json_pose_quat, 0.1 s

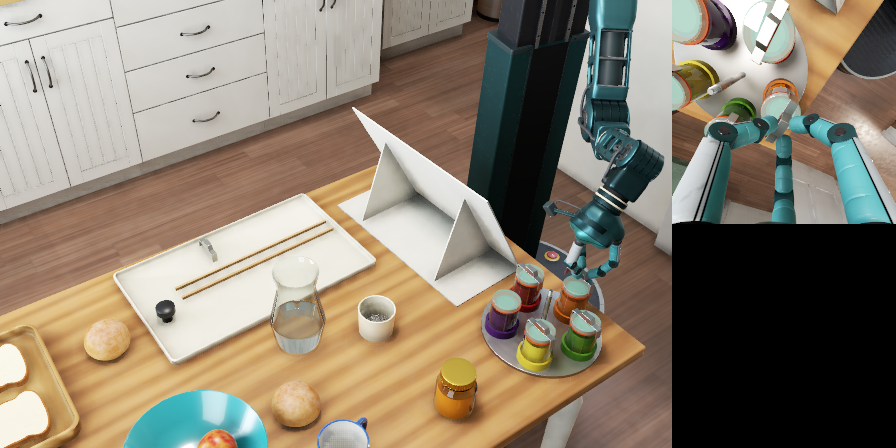R 490 -291 131, 0 0 -100, -15 99 0, 15, tips 0 -17 152, 14 8 152, -13 7 152. Base. Camera 1266 -1171 1155, -70 31 -65, 40 91 0
{"arm": {"position": [0.490, -0.291, 0.131], "rotation": [0.001, 0.076, -0.997, 0.000], "gripper": 0.015, "thumb": [0.000, -0.017, 0.152], "index": [0.014, 0.008, 0.152], "middle": [-0.013, 0.007, 0.152]}, "base": [0.000, 0.000, 0.000]}

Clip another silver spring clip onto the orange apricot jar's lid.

{"arm": {"position": [0.491, -0.293, 0.118], "rotation": [0.001, 0.067, -0.998, -0.001], "gripper": 0.000, "thumb": [0.000, -0.010, 0.149], "index": [0.012, 0.003, 0.150], "middle": [-0.010, 0.003, 0.150]}}
